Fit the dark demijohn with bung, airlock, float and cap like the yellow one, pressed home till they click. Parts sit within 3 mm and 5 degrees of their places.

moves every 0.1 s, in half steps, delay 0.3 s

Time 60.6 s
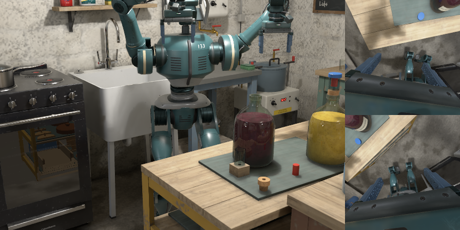C517 R506550675499600500401499487110e447510719 L609564688500600500401500486110e627520761

hold
B501499503
B502497509
B504494518
B507491528
B509488538
B511485547
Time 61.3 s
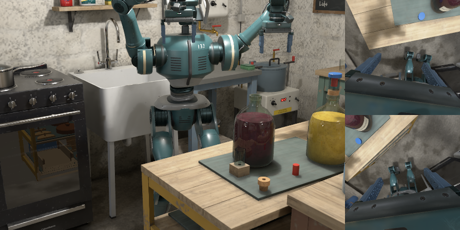C517 R507550675499600500401499486110e447510718 L610564689500600500401500485110e627520761

B513482555
B516480563
B518478569
B519477574
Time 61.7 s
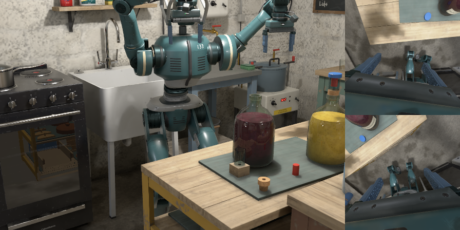C517 R516550669499600500404499472110e451510703 L616564698500600499404500471110e622520772

B520475579
B520475581
B521474584
B522474585
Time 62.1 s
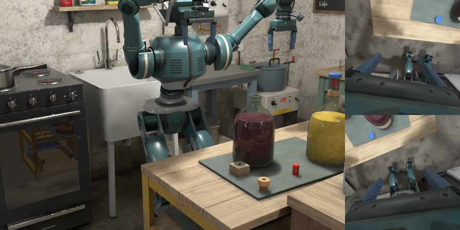C517 R531550662499600500412499453110e460510682 L622564711500600499412500452110e614521785

B522474585
B521474583
B520474582
B520476578
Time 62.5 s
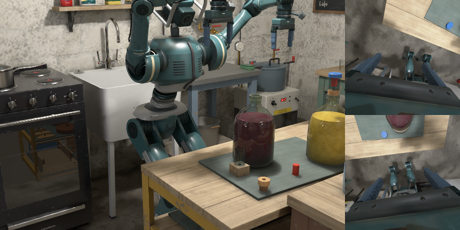C517 R547550659499600500424499435110e471510666 L626564726500600499425500434110e603521795

B519477573
B517479568
B515481562
B513483555
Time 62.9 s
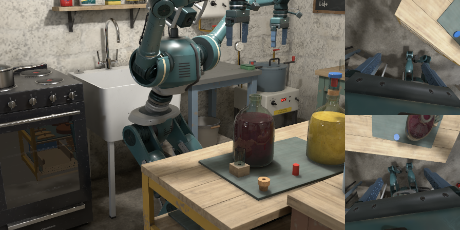C517 R565550659499600500441499419110e490510648 L626564743500600499442500418110e588521805

B511485546
B509488537
B507491528
B504494519
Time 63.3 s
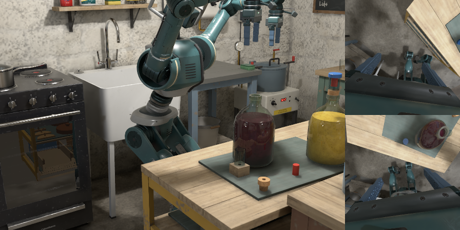C517 R580550663499600499458499409110e511510637 L624564757500600500459500409110e572521811

B502497509
hold
hold
hold
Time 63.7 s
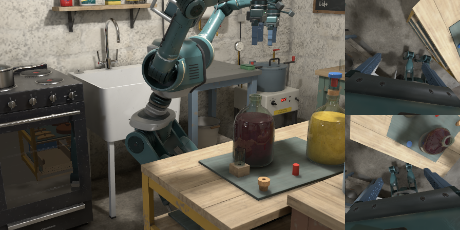C517 R584550665499600499463499407110e516510634 L622564761500600500464500407110e568520812

hold
R498504484
R495512464
R491522438e489524447
R489528420500500500497
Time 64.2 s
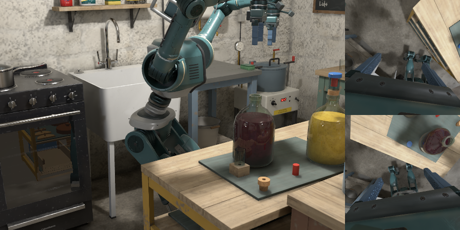C517 R584551664500600499463499407110e517510633 L622564761500600500464500407110e568520812

R487536404500504500500
R486540400500510500494
R485544397500514500500
R485546397500516500495e473544441
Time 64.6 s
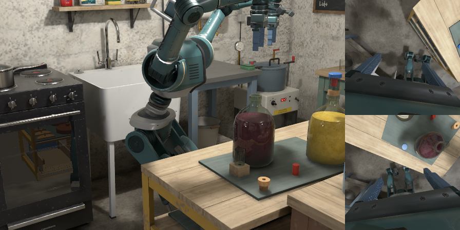C517 R582555651500600500463500407107e514514625 L622564761500600500464500407110e568520812

R486548400498518500500
R484550401498520500494
R485552403500522500500
R487554402500522500494e479552456
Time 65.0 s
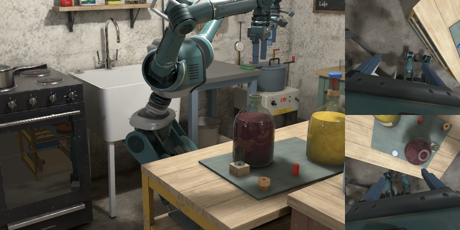C517 R579566627500600500452500412098e507524609 L622564761500600500464500407110e568520812

R487556402500524500500e482550461
R487560402500524500494
R486560407500524500500e485546471
R486562409498524500494e487548472
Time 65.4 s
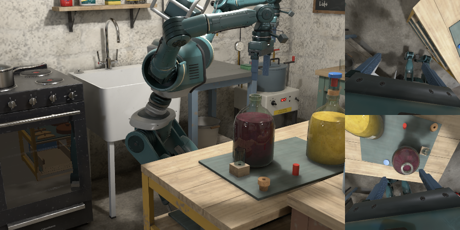C517 R576577606500600500439500421086e502534600 L622564761500600500464500407110e568520812

R486564409498524500500e490552474
R487564411500522500495e492550477
R487570413500522500500
R488572415498520500496
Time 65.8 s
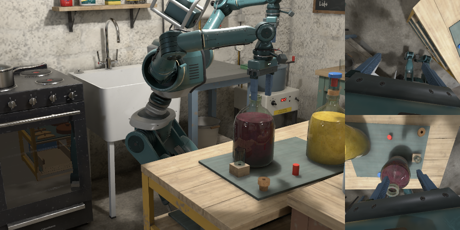C517 R574588589500600500427500431074e500542596 L622564761500600500464500407110e568520812

R488576416498518500500
R487578421500518498500e507548486
R488582427500514498500e509552487
R489586429498512500500e517542494
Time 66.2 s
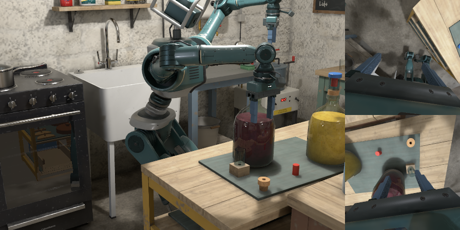C517 R571605569499600500417500444065e500553591 L622564761500600500464500407110e568520812

R491588438498506500500
R494588450498502500497
R496582466
R499568480
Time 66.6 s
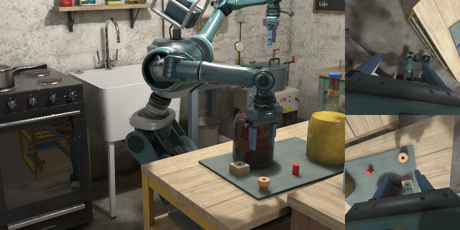C517 R569622554500600500412500452065e503562590 L622564761500600500464500407110e568520812

R500548492
R500532498
R500514500
R500504500
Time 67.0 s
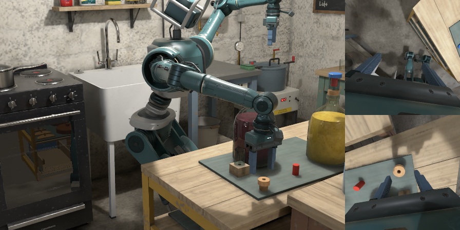C517 R569637549500600500412500452062e507568590 L622564761500600500464500407110e568520812

hold
hold
hold
R507506504
R514512507
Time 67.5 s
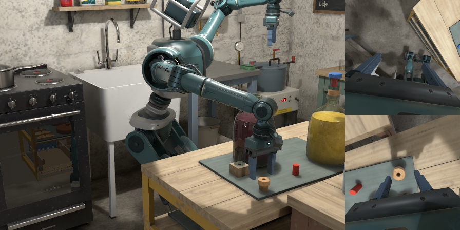C517 R569639549500600500412500452062e507569590 L622564761500600500464500407110e568520812

R516520506
R509526504
R502524501
R500518500
hold
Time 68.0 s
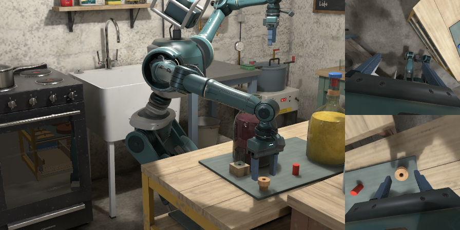C517 R571641550500600500413500452062e509570590 L622564761500600500464500407110e568520812

hold
hold
R500500500500500500466
hold
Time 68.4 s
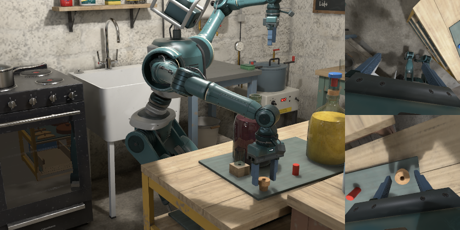C517 R571645550500600500412500452062e510572590 L622564761500600500464500407110e568520812

hold
hold
hold
hold
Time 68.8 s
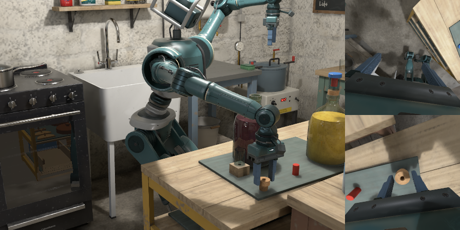C517 R571645550500600500412500452039e510572590 L622564761500600500464500407110e568520812

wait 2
R500482500
R500462502
R502434508
R501416514e482460500
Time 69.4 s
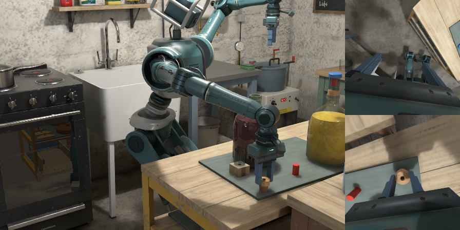C517 R571645550500600500412500452036e510571590 L622564761500600500464500407110e568520812

R501400529e477454499
R502398541e474454502
R504398550
R503402557502500500500
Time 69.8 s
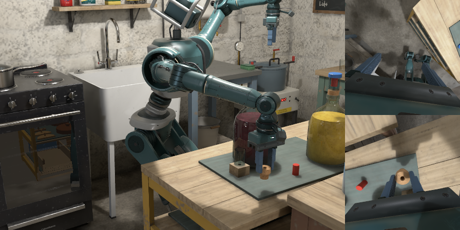C517 R572630552500600500412500452036e506564590 L622564761500600500464500407110e568520812

R503406563
R504408569
R505412573
R506414577e497462511
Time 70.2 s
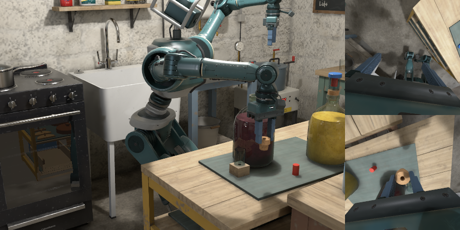C517 R572609563500600500412500452036e501556591 L622564761500600500464500407110e568520812

R505420581e499464513
R506422585e504462516
R507430589e508464517
R508436591
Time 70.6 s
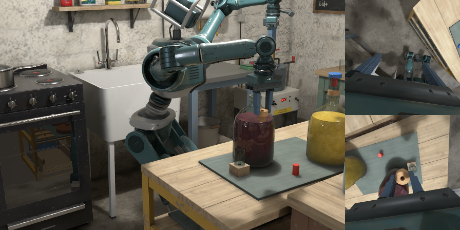C517 R573591579500600499412500452036e500549593 L622564761500600500464500407110e568520812

R505450589
R505464581
R505488563
R503508545
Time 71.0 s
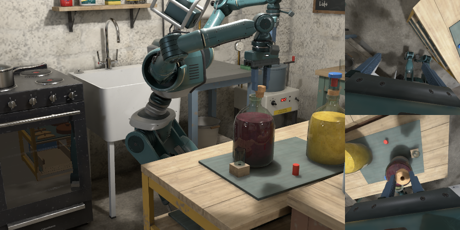C517 R574576597500600499412500452036e501542596 L622564761500600500464500407110e568521812

R502522524
R500524508
R500518502
hold
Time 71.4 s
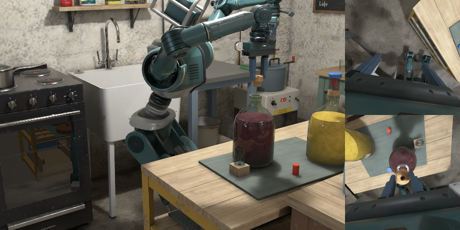C517 R574575609500600499412500452036e503541597 L622564761500600500464500407110e568521812

hold
hold
hold
R497508497
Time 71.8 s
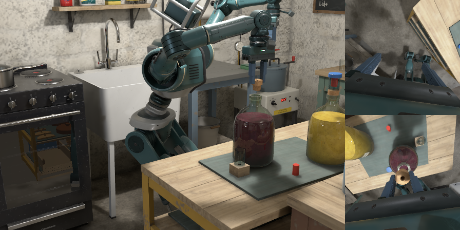C517 R574578610500600500412500452036e502542596 L622564761500600500464500407110e568521812

R493518498e489504497
R493528498e488506495
R498530499
R500534500
R500532500
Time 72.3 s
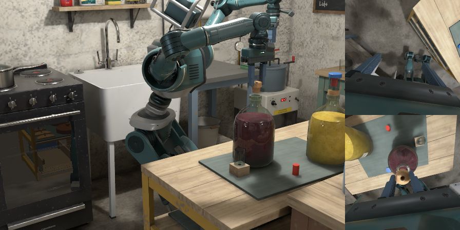C517 R573581609500600500412500452036e501542596 L622564761500600500464500407110e568521812

R500526500
R500520500
R500512500
hold
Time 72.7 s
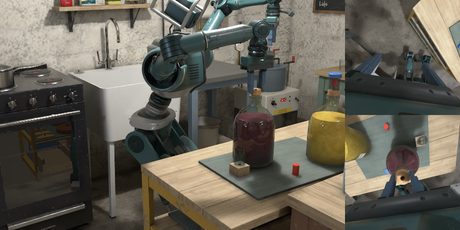C517 R573587609500600500412500452036e500545594 L622564761500600500464500407110e568520812

hold
R500518500
R502524500
R502526500
R502530500
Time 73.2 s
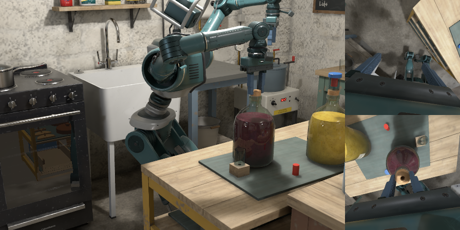C517 R573587610501600499412500452036e500545594 L622564761500600500464500407110e568520812

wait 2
R502520500
R502510500
R502502500
R502496500
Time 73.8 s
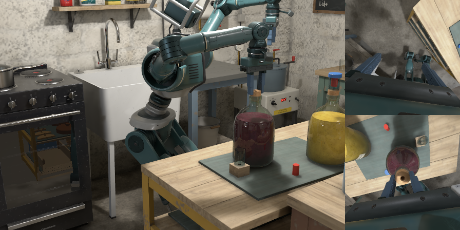C517 R573588610501600499412500452036e500545594 L622564761501600500464500407110e568520812

hold
R502494500
hold
hold
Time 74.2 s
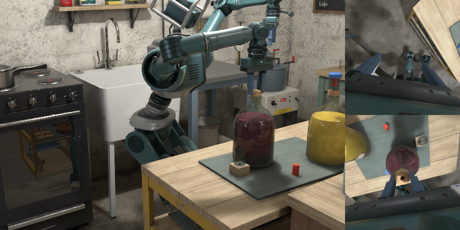C517 R573588610500600500412500452036e500545594 L622564761500600500464500407110e568521812

R502494500500498500516
hold
hold
hold
hold
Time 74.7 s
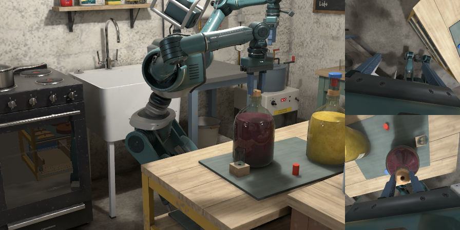C517 R573587609500600500412500452040e500545594 L622564761500600500464500407110e568520812

hold
R498486500
R498470499
R491454490e494482508
R484450475
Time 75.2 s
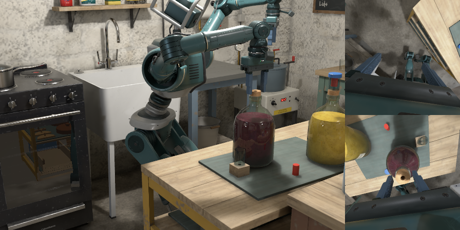C517 R573587609500600500413500451052e501545594 L622564761500600500464500407110e568520812

R473460455502494500500
R463478439502488500503
R455504426500480500500
R452526419498476500500
